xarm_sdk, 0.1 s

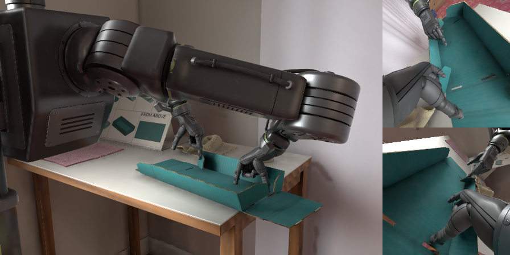R 458 -269 751, 0 -1 -100, 22 98 -1, 59, tips 13 -9 103, 13 90 103, 5 37 62, -8 34 55, -18 33 50. L 515 -36 795, -3 20 -98, -10 97 21, 57, tips 13 10 103, 13 -81 105, 5 -37 62, -8 -34 56, -18 -33 50. Base. Camera -332 -597 1082, 82 53 -20, 54 -84 -1
right.set_servo_cartesian([458.3, -269.1, 751.0, -179.2, 0.3, 167.3])
right.set_gripper_position(624)
right.move_thumb(13.0, -8.5, 103.1)
right.move_index(12.9, 89.9, 103.3)
right.move_middle(5.3, 36.7, 62.0)
right.move_ring(-8.4, 33.5, 55.2)
right.move_little(-18.2, 32.9, 50.1)
left.set_servo_cartesian([515.5, -35.7, 795.2, 168.1, -0.2, -173.9])
left.set_gripper_position(598)
left.move_thumb(13.0, 10.4, 102.8)
left.move_index(12.8, -81.1, 105.3)
left.move_middle(4.9, -36.9, 62.4)
left.move_ring(-8.2, -33.6, 55.8)
left.move_little(-17.9, -32.9, 50.4)
base.move(0.0, 0.0, 0.0)

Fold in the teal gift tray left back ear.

right.set_servo_cartesian([457.8, -269.4, 746.4, -178.6, 0.1, 167.3])
right.set_gripper_position(465)
right.move_thumb(13.0, -6.8, 103.6)
right.move_index(13.9, 83.4, 105.2)
right.move_middle(5.3, 36.7, 61.4)
right.move_ring(-8.5, 33.6, 54.5)
right.move_little(-18.0, 32.9, 50.2)
left.set_servo_cartesian([516.0, -36.2, 794.9, 168.2, -0.2, -173.9])
left.set_gripper_position(602)
left.move_thumb(13.3, 10.6, 103.6)
left.move_index(13.1, -82.0, 105.2)
left.move_middle(4.8, -36.9, 62.3)
left.move_ring(-8.3, -33.5, 56.0)
left.move_little(-17.5, -32.9, 50.5)
base.move(-0.2, 0.0, 0.0)
